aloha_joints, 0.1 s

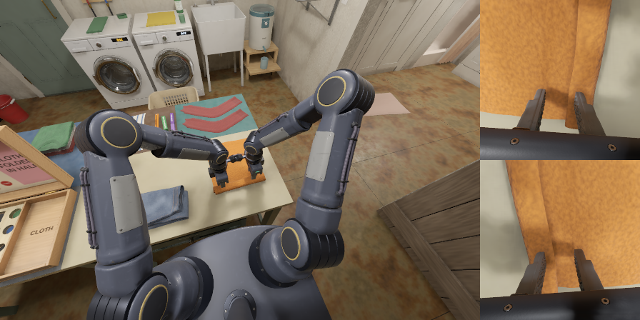R joints 10 43 13 114 -54 37 -42, 416 -188 850, 0 -1 -100, 100 0 0, 36. L joints -20 60 16 98 -48 44 -20, 415 -43 851, 0 0 -100, -100 0 0, 36. Torso joints 554. Base. Head -16 56. Camera 42 -21 1556, 54 -16 -83, -28 -96 0
[-0.345, 1.053, 0.281, 1.705, -0.839, 0.775, -0.343, 0.33, 0.170, 0.748, 0.227, 1.990, -0.947, 0.644, -0.737, 0.32, 0.554, 0.000, 0.000, 0.000, -0.282, 0.971]

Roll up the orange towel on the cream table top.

[-0.348, 1.051, 0.281, 1.703, -0.837, 0.782, -0.343, 0.33, 0.170, 0.748, 0.226, 1.990, -0.948, 0.643, -0.737, 0.32, 0.554, 0.000, 0.000, 0.000, -0.282, 0.971]
